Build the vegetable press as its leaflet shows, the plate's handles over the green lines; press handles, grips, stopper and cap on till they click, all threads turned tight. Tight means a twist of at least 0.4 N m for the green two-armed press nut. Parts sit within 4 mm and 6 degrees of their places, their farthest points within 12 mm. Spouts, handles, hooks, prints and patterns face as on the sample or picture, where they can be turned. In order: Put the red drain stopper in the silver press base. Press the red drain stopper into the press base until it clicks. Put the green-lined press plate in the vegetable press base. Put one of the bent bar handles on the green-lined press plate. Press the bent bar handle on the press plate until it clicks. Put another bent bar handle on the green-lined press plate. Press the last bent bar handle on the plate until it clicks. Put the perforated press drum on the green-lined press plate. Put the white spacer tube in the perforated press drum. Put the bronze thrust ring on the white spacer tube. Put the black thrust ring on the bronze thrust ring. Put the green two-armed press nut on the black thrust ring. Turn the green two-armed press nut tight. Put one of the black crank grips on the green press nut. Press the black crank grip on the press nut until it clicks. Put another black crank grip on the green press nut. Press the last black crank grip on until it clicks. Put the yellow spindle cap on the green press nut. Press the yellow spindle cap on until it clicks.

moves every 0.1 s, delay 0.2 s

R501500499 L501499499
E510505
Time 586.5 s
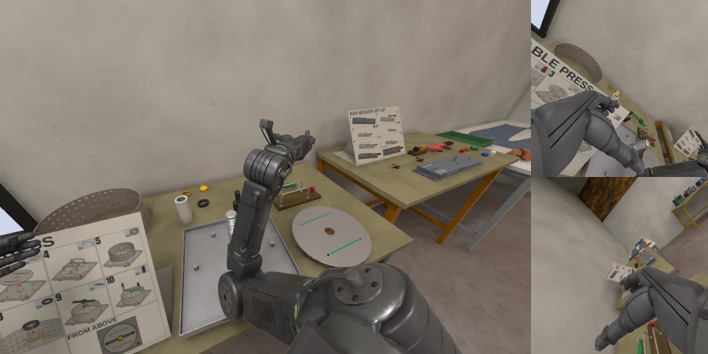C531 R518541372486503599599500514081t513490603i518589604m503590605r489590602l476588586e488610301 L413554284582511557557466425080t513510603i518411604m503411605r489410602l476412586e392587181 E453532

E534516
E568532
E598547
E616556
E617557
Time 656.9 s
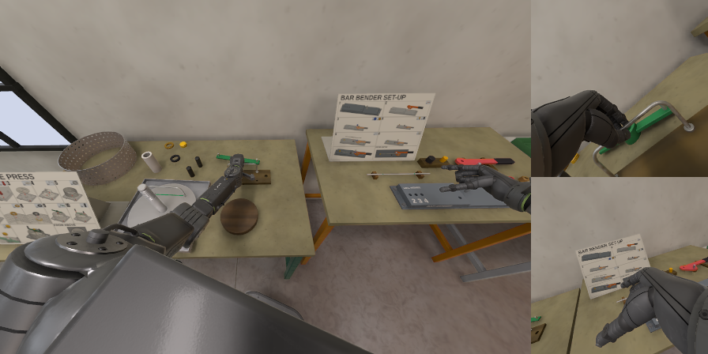C551 R623595325434562543555500584056t513493604i513586605m506537562r491534555l482533550e617591218 L468668404499585552503552415001t513471604i520458605m505457604r492466553l482467548e446613296 E521552

L497468497r500500498
L496456494
L489455482
L481467464r500499498l500499499
L472481448500502500500e445501463
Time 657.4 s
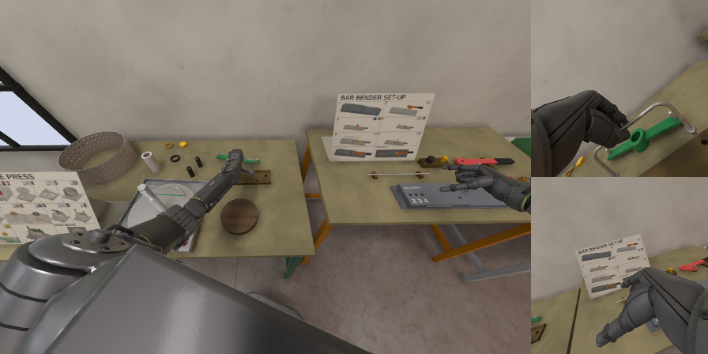C551 R623595325434562543555500584056t513493604i513586605m506537562r491534555l482533550e617591217 L467658404498585553503553415001t512471604i520458605m505457604r492466550l482467546e438613294 E521552

L467491440e444499455
L465496437500502500500e446495452
L464499437e451491450
L463500437500502500500
L463500437
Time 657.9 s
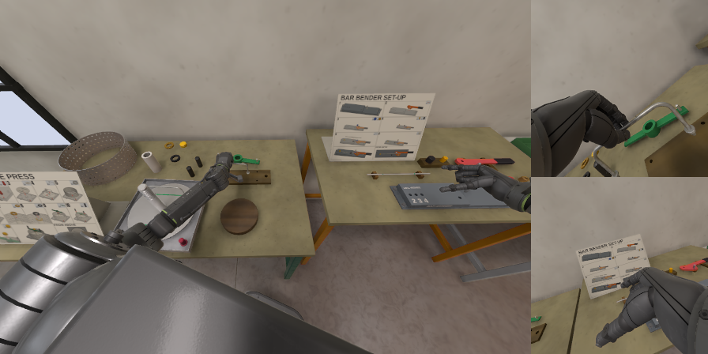C551 R623594325434562543555500584056t513493604i513586605m506537562r491534555l482533550e618591218 L457649385499585553501553415001t512471604i520458605m505457604r492465549l482466545e417613279 E521552

L463499437
L463499437500501500500
L463499437e473476441
L463500437500501500500e479474438
L463500437e486474434
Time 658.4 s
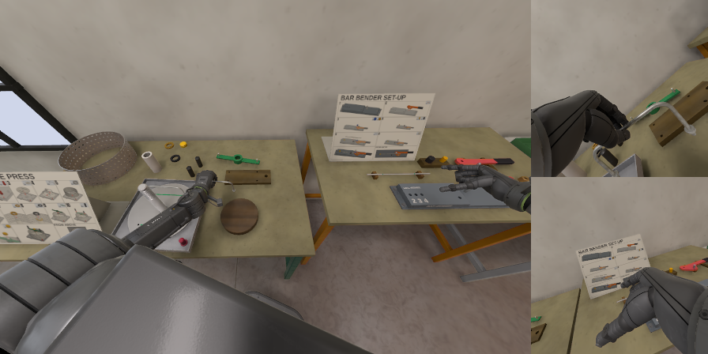C551 R623595325434562543555500584056t513493604i513586605m506537562r491534555l482533550e618591218 L445649361500585552500552415001t512471604i520458605m505457604r492465549l482466545e401607255 E521552

L462500437500501500500e496475430
L459500439501502501500e505476428
L455500443
L448501454
L440502470
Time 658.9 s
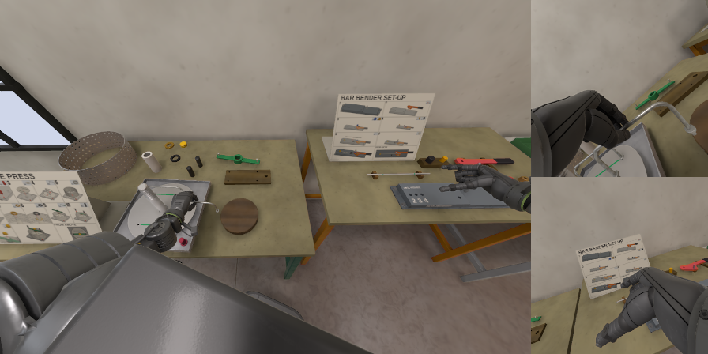C551 R624594325434562543555500584056t513493604i513586605m506537562r491534555l482533550e618591218 L431649336502585552499552415001t512471604i520459605m505457604r492465549l482466545e396596228 E521552

L433503485
L429503496
L429502502t502493498i499503499m500503499r499499499l500499499
L433502504
L445506504
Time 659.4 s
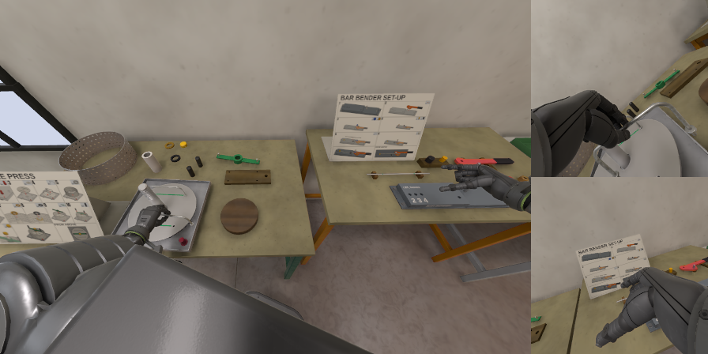C551 R624594325434562543555500584056t513493604i513586605m506537562r491534555l482533550e617591219 L405649322502585553497553415001t512471604i520459605m505457604r492465549l482466545e403594212 E521552

L463514502
L480516501
L492512500
hold
hold
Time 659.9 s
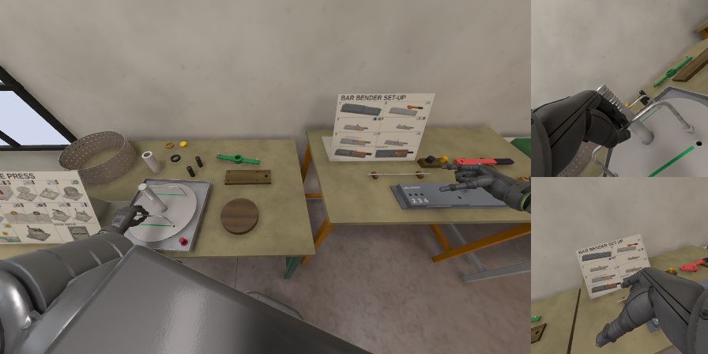C551 R624594325435562543555500584056t513493604i513586605m506537562r491534555l482533550e618591219 L385653323502585553497553415000t513471604i520458605m505457604r491464548l482465544e405599217 E521552

hold
hold
hold
hold
hold
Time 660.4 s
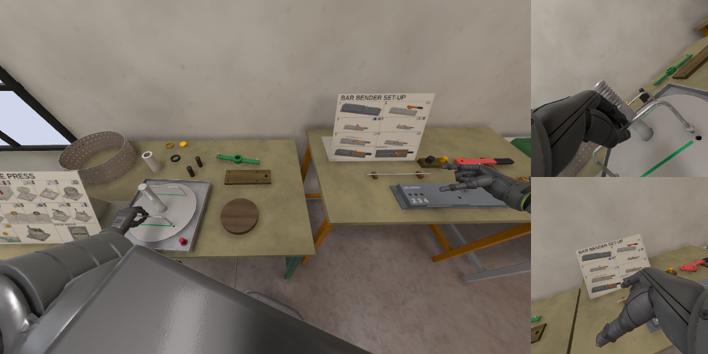C551 R624594325435562543555500584056t513493604i513586605m506537562r491534555l482533550e618591219 L384655323502585553497553415000t513471604i520458605m505457604r491464548l482465544e405600218 E521552

hold
L501499499
hold
hold
L500500499
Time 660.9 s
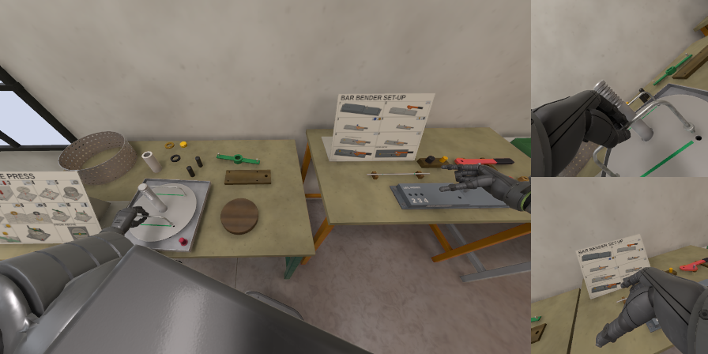C551 R624594325435562543555500584056t513493604i513586605m506537562r491534555l482533550e618591219 L384655323502585553497553415000t513471604i520458605m505457604r491464548l482465544e405600218 E521552

hold
hold
hold
L499503500498500500500
L499506501496499500500
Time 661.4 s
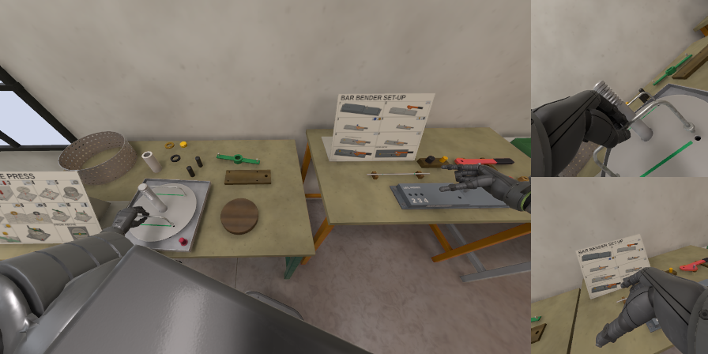C551 R624594325435562543555500584056t513493604i513586605m506537562r491534555l482533550e618591219 L384655323502585553497553415000t513471604i520458605m505457604r491464548l482465544e405600218 E521552

L499509502495499500500
L499509502496500500500
L499510500
L500510499499500500500t500495499i500502500m500502499e505507504
L500507498t500498500i500501500m500501500e506507502
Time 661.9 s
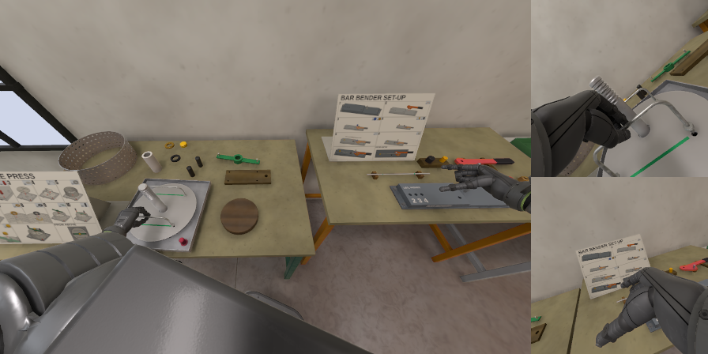C551 R624594325435562543555500584056t513493604i513586605m506537562r491534555l482533550e618591219 L384658324501587549498549413000t513471604i520458605m505457604r491464548l482465544e403599220 E521552

L500503498t500501500i500500499m500499500e504504500
L499500496t500501500i500499500m500498500e502501498
L499500495t500502500i500498500m500498500
Lt500503500i500497500m500497500
Lt500506500i499493500m500493500r500500501l500500501
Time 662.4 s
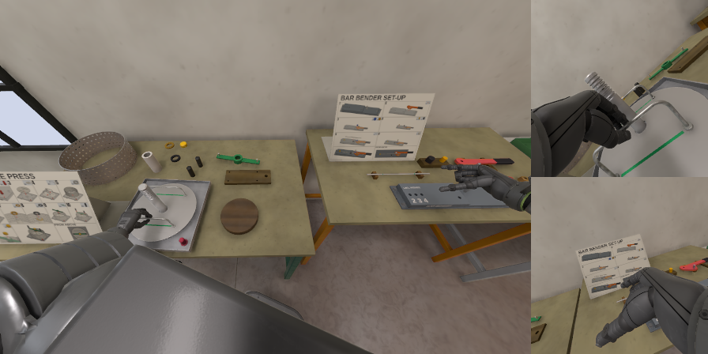C551 R624595325435562543555500584056t513493604i513586605m506537562r491534555l482533550e618591219 L384660323501588548498548412003t513472605i520457605m505456605r491464548l482465544e404601220 E521552

Lt500506500i500486500m500488500
Lt500503500i499488499m500491500r500501505l501502503
Li500494499l501502503
Lt500499500i500500499
L499498500498500500500i500502501r500500502l500501502
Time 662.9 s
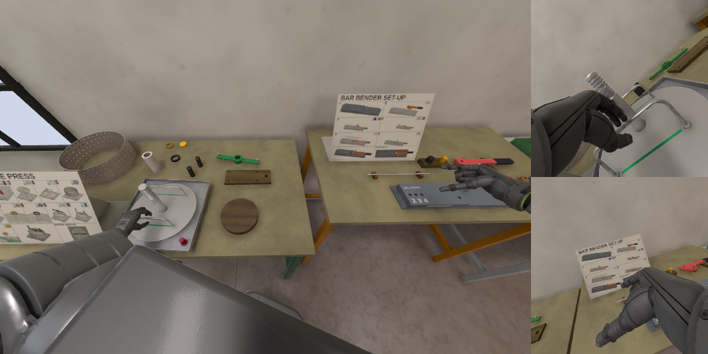C551 R624595325435562543555500584056t513493604i513586605m506537562r491534555l482533550e618591219 L384660323501588548498548412021t513478605i520444605m505444605r491465550l482466545e405601220 E521552

L499494500495500500500i500501501r500500502
L500491501491500500500m500501500
L500490502487501501500l500500501
L501493501487501501500r500500501
L501497500491501500500e473466517
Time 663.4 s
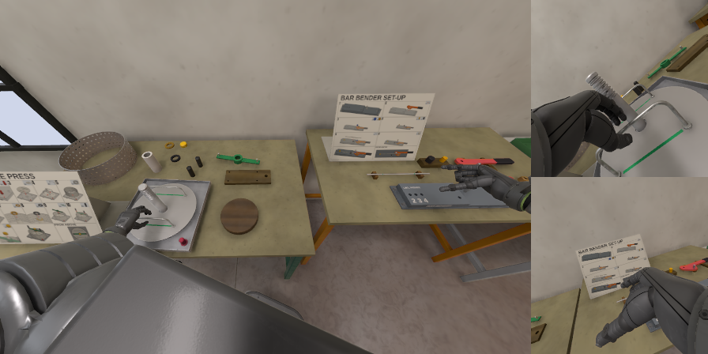C551 R624595325434562543555500584056t513493604i513586605m506537562r491534555l482533550e618591219 L383659323501590544498544410021t513477605i520444606m505444605r491466554l482468549e399595220 E521552

Ll501499501e492490506
L501499500e505507496
Le515520490
Le526533486
L499500499e538545485
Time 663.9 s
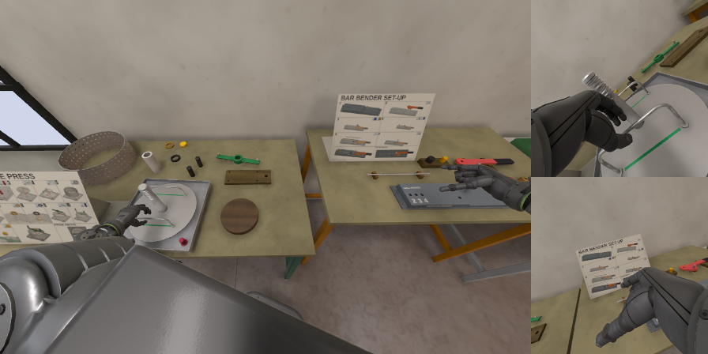C551 R624595325435562543555500584056t513493604i513586605m506537562r491534555l482533550e618591218 L384658323502594533497533406020t513477605i520444606m505444605r491466555l482468550e389584225 E521552

Le548553489
Le555557497
L499500498499499501500t500496500i500504500m500502501e555553505
L500499499495499501500t500494500i500506500m500504501e536534509
L500498499491500501500t500494500i500506500m500505500
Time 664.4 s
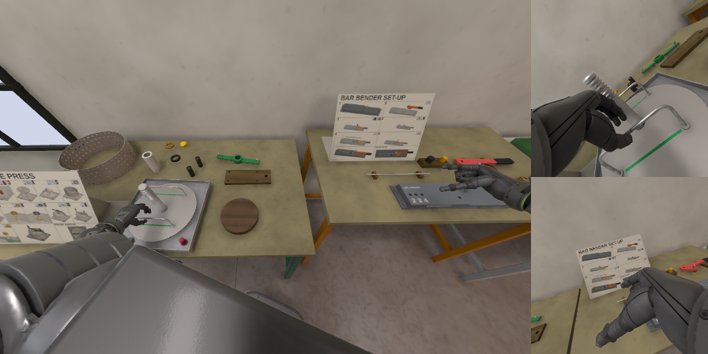C551 R624594325435562543555500584056t513493604i513586605m506537562r491534555l482533550e618591219 L384657323502594533497533406020t513477605i520444606m505444605r491466555l482467550e404601221 E521552

L499499500491500500500t500494500i500507500m500506500
L499500500t500494500i500507500m500506500
L499502500498500500500t500494500i500507500m500506500
L500503499t500494499i500506499m500506499
L500505499t500497499m500502499
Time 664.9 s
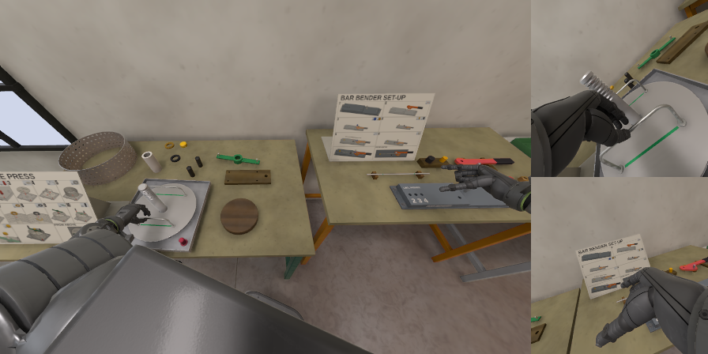C551 R624595325435562543555500584056t513493604i513586605m506537562r491534555l482533550e618591219 L384657323501597525497525403004t513469605i520453606m505451606r491466555l482467550e412609224 E521552

L500507499t501491497i499506498m500504498r500500499l500500499
L500509500t501489496i498506498m499504498r500500497l500500498
L500511500t501493498i498505499m500503499
L499513500l500500498
L499515500m500503499r500500499
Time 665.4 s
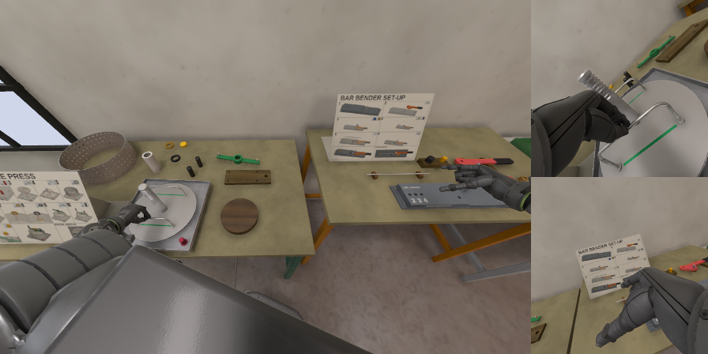C551 R623595325434562543555500584056t513493604i513586605m506537562r491534555l482533550e617591219 L383658323501597525497525403000t512464604i520458606m505456605r491466554l482467549e412609225 E521552

Lr500500499l500499499
hold
hold
L499506501
L500497500
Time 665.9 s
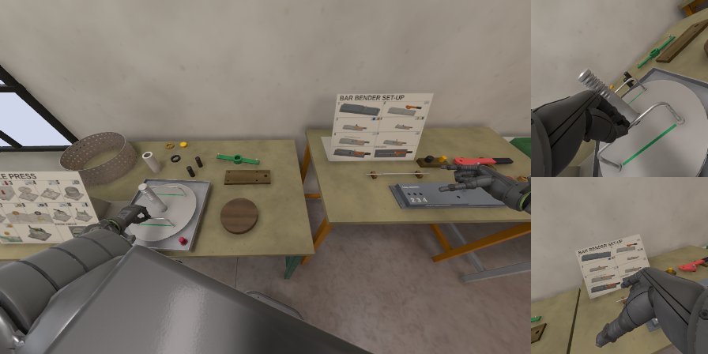C551 R623595326434562543555500584056t513493604i513586605m506537562r491534555l482533550e616591220 L383659324501597526497526403000t512464604i519458606m505456605r492466552l482466547e411610226 E521552

L500487500t501498499i500500499m500500499r500500501
L500476500t501507500i501491501m500493500r500500502l500500501
L500461499t501512500i501487500m500488500r500501503
L501451498t501512501i502487500l500500501
L501444498i500491499r500500502l500500501
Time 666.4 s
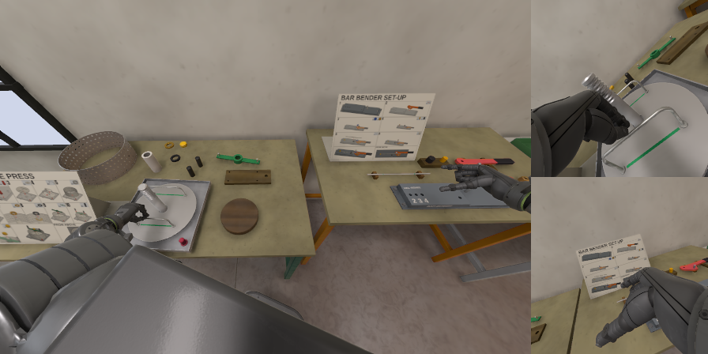C551 R624594325435562543555500584056t513493604i513586605m506537562r491534555l482533550e618591218 L384654322501597525497525403000t512467604i520456606m505453605r492466553l482466547e412608223 E521552

L500441499t500503500i500495499l500500501
L499440500e487489499
L499442500e491494504
L500450499l501500501
L500459499
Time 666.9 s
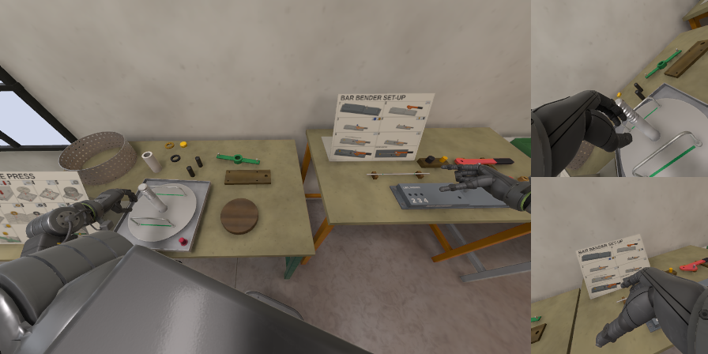C551 R624595325434562543555500584056t513493604i513586605m506537562r491534555l482533550e618591219 L384633323501597525497525403019t513477605i520445605m505445605r492466555l481466549e407603221 E521552

L500475499
L500487499l500501501
hold
hold
hold
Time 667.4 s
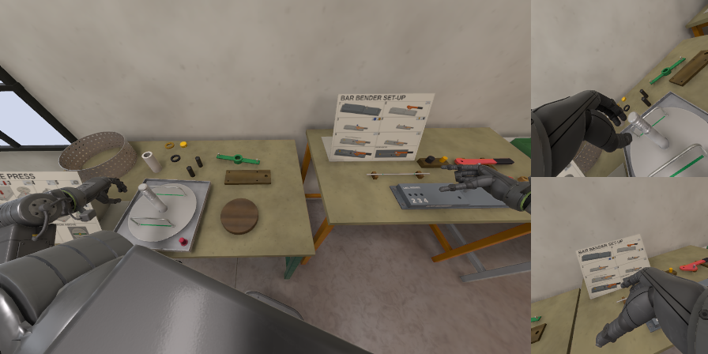C551 R624595325434562543555500584056t513493604i513586605m506537562r491534555l482533550e618591219 L384618323501597525497525403019t513477604i520444605m505445605r492466556l482466550e404602222 E521552

hold
L503500503501501499500
L513499512504503495500
L529497525510507490500e501509513
L547493540516510484500e502513521
L564486552521513478500e503516530
L580475561525515472500e506519540
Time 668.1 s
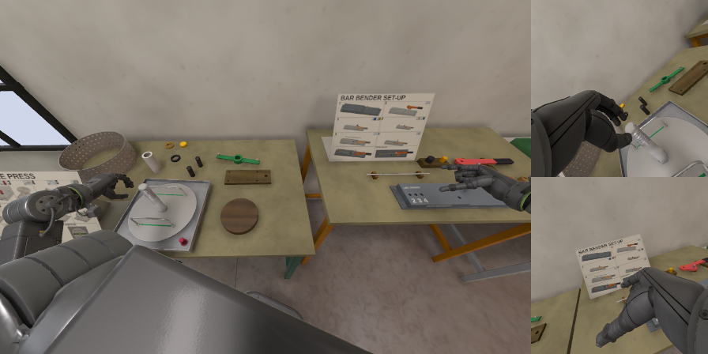C551 R624595325435562543555500584056t513493604i513586605m506537562r491534555l482533550e618591219 L388617326506596529495529404019t513477604i520444605m505445605r492466556l482467550e404603225 E521552

L592462566529516465500e508520549
L600449567530515459500e511520557
L602438564528513454500e513518564
L599431560524511451500e515513570
L593430555517508450500e516507574
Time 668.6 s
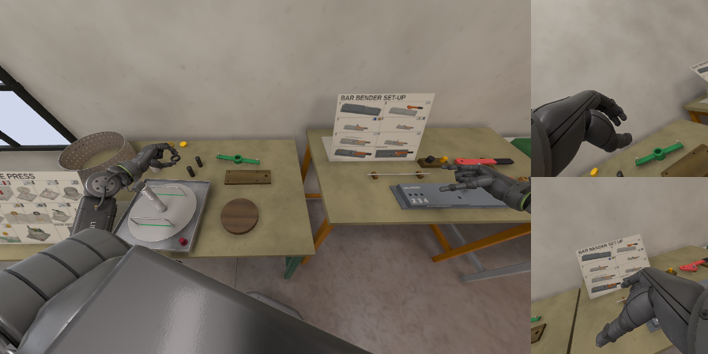C551 R624595325435562543555500584056t513493604i513586605m506537562r491534555l482533550e618591219 L426603355553564555498566425019t513477604i520444605m505444605r492466556l482467550e406610241 E521552

L586435552508506451500e518500576
L580447550497503455500
L575463548487501461500e517484574
L570482546479498470500e516477570
L563503543471496480500e514471564
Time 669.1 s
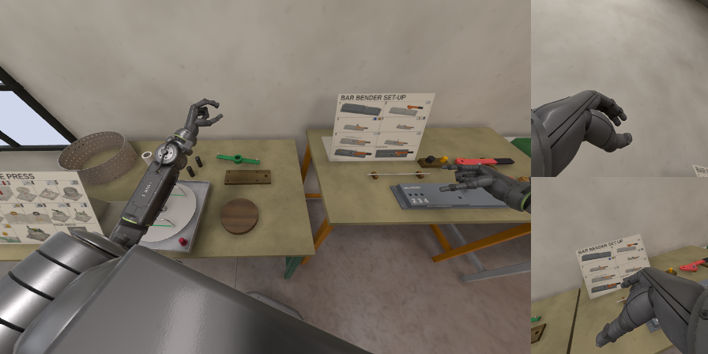C551 R623595325435562543555500584056t513493604i513586605m506537562r491534555l482533550e618591218 L464575379583506555538566435019t513477604i520444605m505444605r492466556l482467550e411612270 E521552

L555522538466494491500e509464558
L542537531463491500500e505460552
L528548524462489508500e502458545
L512553517463487513500e500458538
L497553510466487517500e499460531
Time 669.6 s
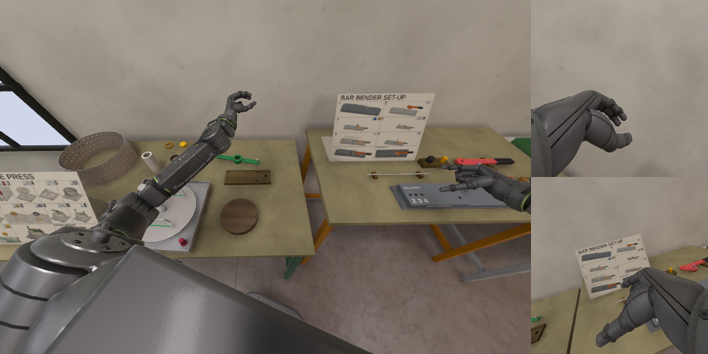C551 R623595325435562543555500584056t513493604i513586605m506537562r491534555l482533550e617591218 L487580396580510559555525421019t513477604i520444605m505444605r492466556l482467550e416601296 E521552

L486549504469487518500e498464525
L479543500473488518500e498469519
L477534497478489516500e499475515
L479525496483491513500e500482510
L484516496489494509500e500487507
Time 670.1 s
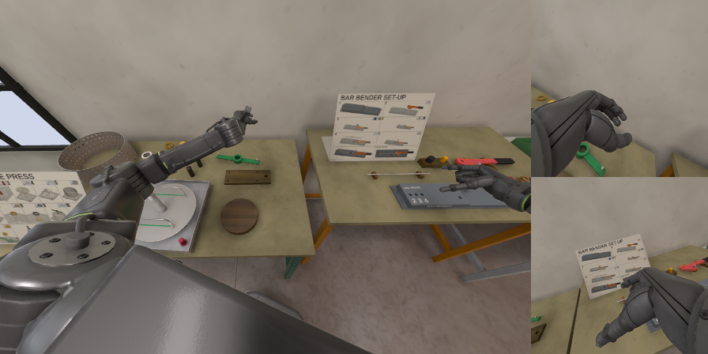C551 R623594325435562543555500584056t513493604i513586605m506537562r491534555l482533550e617591218 L485602399562553558567503426019t513477604i520444605m505444605r492466556l482467550e415586308 E521552

L490508497494497505500
hold
hold
hold
hold
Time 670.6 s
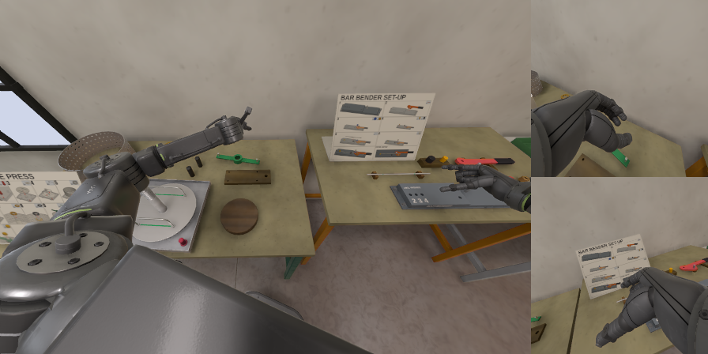C551 R623594325435562543555500584056t513493604i513586605m506537562r491534555l482533550e617591218 L480608398552566554572500430019t513477604i520444605m505444605r492466556l482467550e414580311 E521552

B501502501
B502507503
L499500500 B503514506
B505521508
B507528511
B509534514
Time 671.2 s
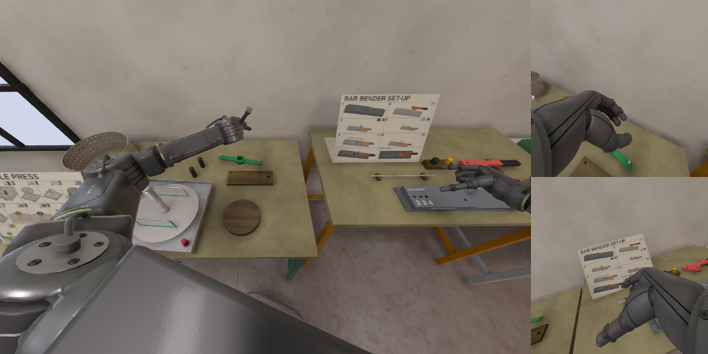C551 R623595325434562543555500584056t513493604i513586605m506537562r491534555l482533550e617591218 L479607399552566554572501430019t513477604i520444605m505444605r492466556l482467550e414580311 E521552

B510540516
B511545518
B512550520
B513554522
B514559523
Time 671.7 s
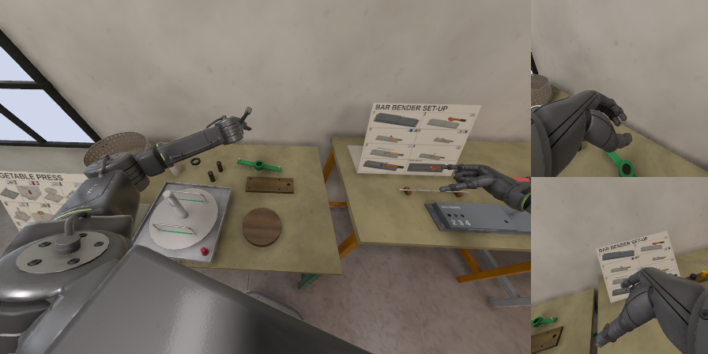C551 R623595325434562543555500584056t513493604i513586605m506537562r491534555l482533550e619591215 L479608399552566554572500430019t513477604i520444605m505444605r492466556l482467550e417580310 E521552

B515562525
B516565526
B516567527
B516569527
B517570528
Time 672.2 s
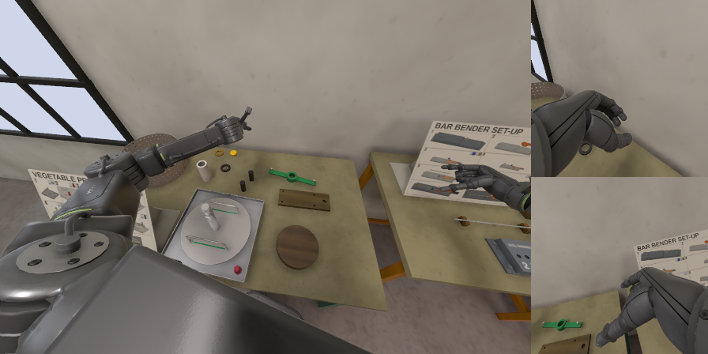C551 R623594325434562543555500584056t513493604i513586605m506537562r491534555l482533550e617591218 L479608399552566554572500430019t513477604i520444605m505444605r492466556l482467550e414580311 E521552

B517570528
B516569528
B516568528
B516567527
B516565526
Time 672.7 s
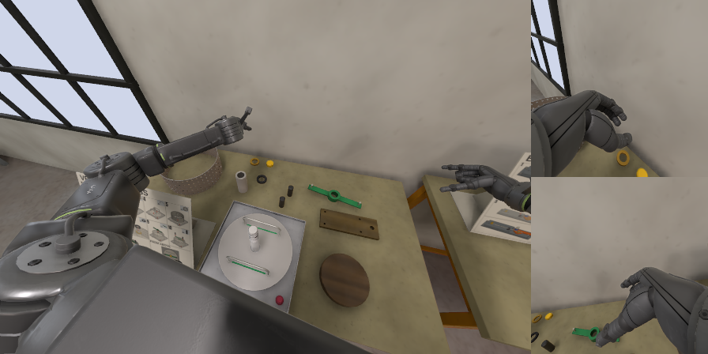C551 R623594325435562543555500584056t513493604i513586605m506537562r491534555l482533550e621591214 L480608398552566554572500430019t513477604i520444605m505444605r492466556l482467550e418580309 E521552

B515561524
B514557523
B512553521
R501500497500500500500 B512549520
B511543518
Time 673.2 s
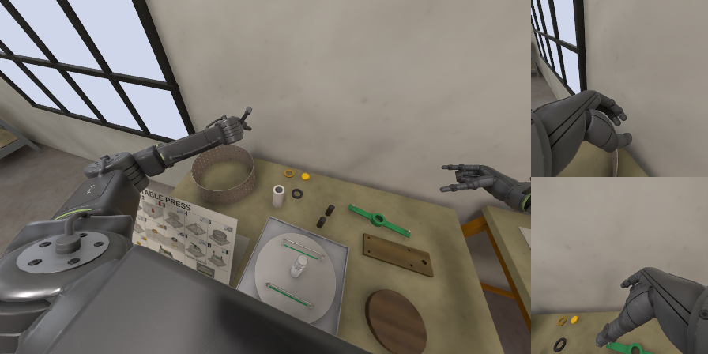C551 R623594325435562543555500584056t513493604i513586605m506537562r491534555l482533550e620591214 L480608398553566554572500430019t513477604i520444605m505444605r492466556l482467550e418580309 E521552

B509537515
B508532512
B507526510
B505519508
B503512505
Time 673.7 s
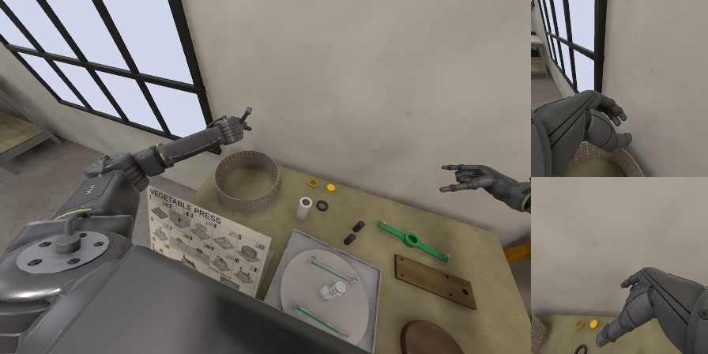C551 R623594325435563543555500584056t513493604i513586605m506537562r491534555l482533550e619591216 L480608398553566554572500430019t513477604i520444605m505444605r492466556l482467550e416580310 E521552

hold
hold
hold
hold
hold
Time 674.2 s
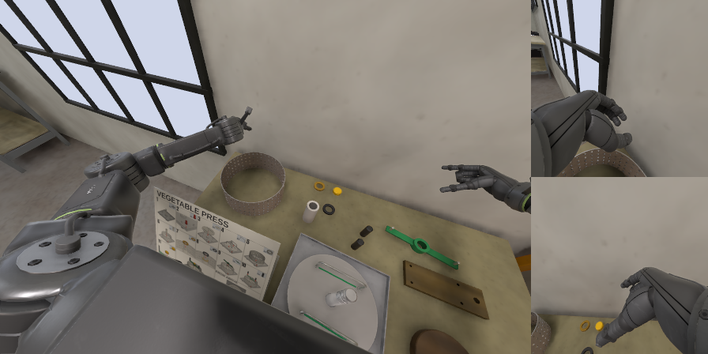C551 R624594324435563543555500584056t513493604i513586605m506537562r491534555l482533550e618591217 L480608398553566554572500430019t513477604i520444605m505444605r492466556l482467550e415580310 E521552

hold
hold
hold
hold
hold
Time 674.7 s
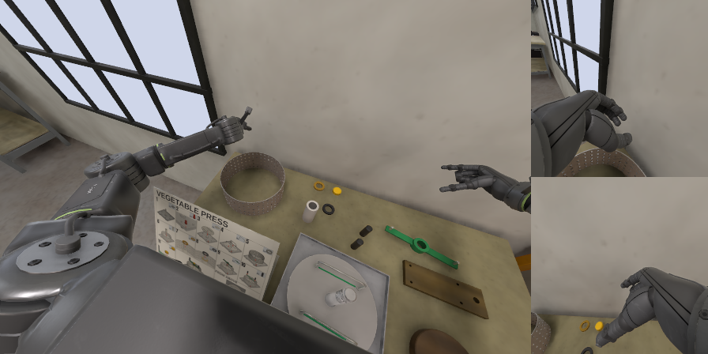C551 R623594325435562543555500584056t513493604i513586605m506537562r491534555l482533550e618591217 L480608398552566554572500430019t513477604i520444605m505444605r492466556l482467550e415580311 E521552

Ri501500500m499500502
Rt500499500i503501500m499502516
Rt500498500i505503500m499519535
Rt500497499i506504499m500537538
Rt500497499m501545526
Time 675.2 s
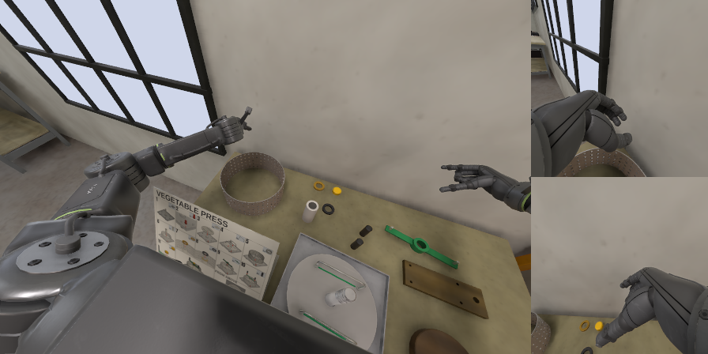C551 R623595325435562543555500584055t513493604i514585605m505536567r491534555l482533550e617591218 L480608398552566554572500430019t513477604i520444605m505444605r492466556l482467550e414580311 E521552

Rm501536509
hold
Rm500509499
hold
hold
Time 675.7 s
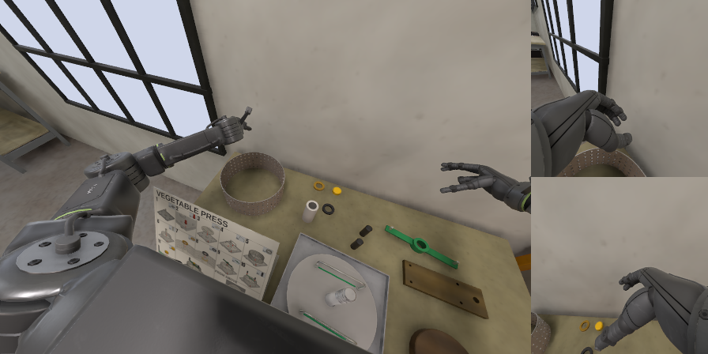C551 R623595325435562543555500584081t513490603i520589604m505587605r491534555l482533550e617591218 L480608398552566554572500430019t513477604i520444605m505444605r492466556l482467550e414580311 E521552

hold
R486505502500496498500t500508501i500494501m500496500 L495509502498501503500
R472511505500492496500t500514501i500488501m500490500 L489521505495503506500
R456518510500488494500t500515501i500486501m500487500 L482535509492504509500
R446522512501485493500t500513500i500489500m500488500 L477545512490505512500
R440524513501483492500t500513500i500489500m500488500 L474552514488506514500
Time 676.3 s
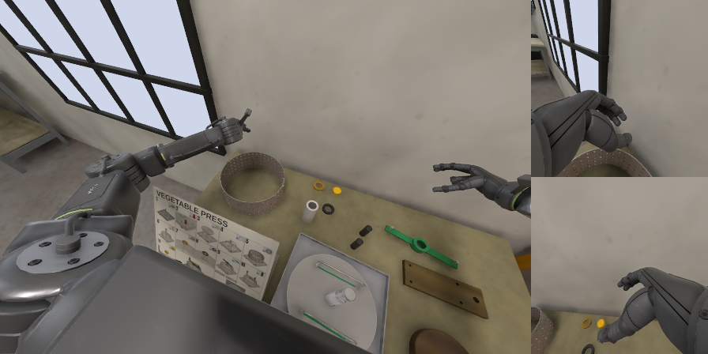C551 R618597326434564539550499586069t513499604i520580606m505583605r491534555l482533550e617591218 L478612400551569551570501429019t513477604i520444605m505444605r492466556l482467550e414580311 E521552

R437525513500482492500t500514500i500489500m500488500 L474555514487506515500e515503507
R437525513500482492500t500514500i500489500m500488500 L474554514487507515500
R437525514500482492500i500488500m500488500 L476552513487507515500
R438525514501482492500t500503500i500494500m500490500 L478546512489506513500
R438526513501481492500t500502500i500495500m500495500 L482542509491504511500
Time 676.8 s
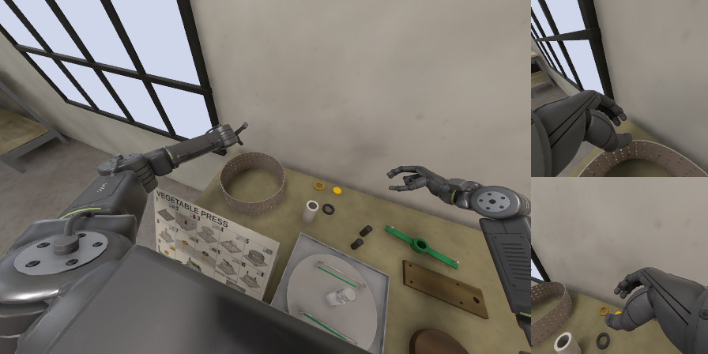C551 R596607330434571525530494595035t513518605i520564606m505566605r491534555l482533550e612598224 L469632404541584535564501423019t513477604i520444605m505444605r492466556l482467550e419582312 E521552

R438526513500481492500m500500499 L487537506
R437526513500482492500t500508498i500494499m500498499r500500499l500500499 L492532502497501504500
R437525513500482492500t500502499i500498499m500499500r500499500l501500500 L496522500
R437525513501482492500t501506499i500497499m500495500r500500499l501500499 L498511499
R437525513501482492500t500497501i500503500m500500501r500500501l501500500
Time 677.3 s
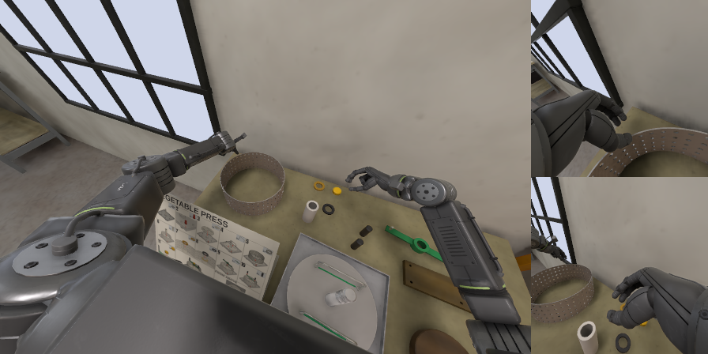C551 R568619336439579507501492600017t513526604i520554605m505557604r491534555l482533550e604603235 L461651408530593522559500420019t513477604i520444605m505444605r492466556l482467550e428586315 E521552

R437525513501482491500
R437526513501482491500
R437526513501482491500
R437526513501482492500
R437525512500482492500
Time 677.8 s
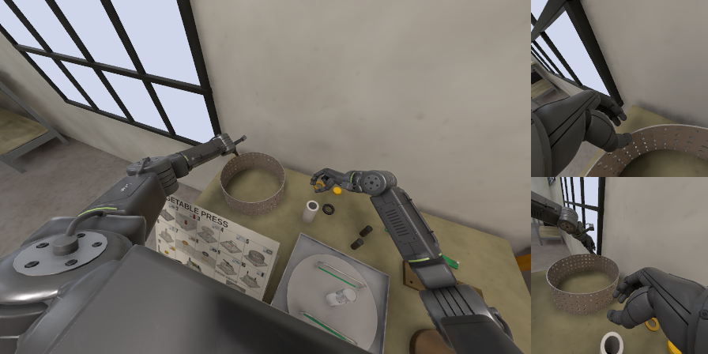C551 R542630341449586493474493596019t513524604i520556605m505556605r492534556l483533550e593606249 L461653408530593522559500420019t513477604i520444605m505444605r492466556l482467550e430587315 E521552

R438525512500482491500
R440525512501482491500
R445525510501484492500
R453525508501486494500e459485529
R467526505501491496500e470486522
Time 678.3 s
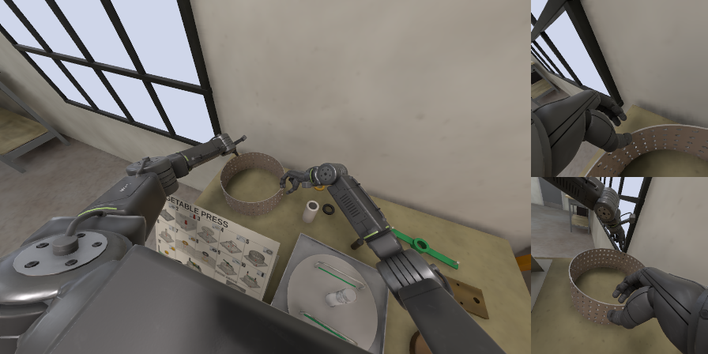C551 R519641346462591482452497587020t513524604i520556605m505556605r492534556l483533550e576604264 L461653408530593522560500420019t513477604i520444605m505444605r492466556l482467550e430587315 E521552

R481526503501495497500e480488516
R492520501
hold
hold
hold
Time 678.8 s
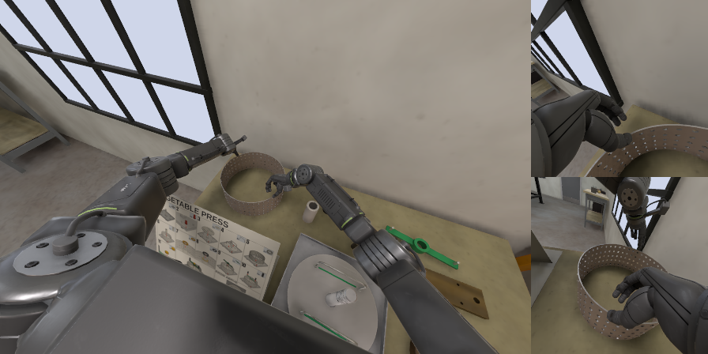C551 R506652348470593478440500580020t513524604i520556605m505556605r492534556l483533550e564600272 L461653408530593522560500420019t513477604i520444605m505444605r492466556l482467550e430587315 E521552

hold
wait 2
R502499498 L501498498
R502498497
hold
hold
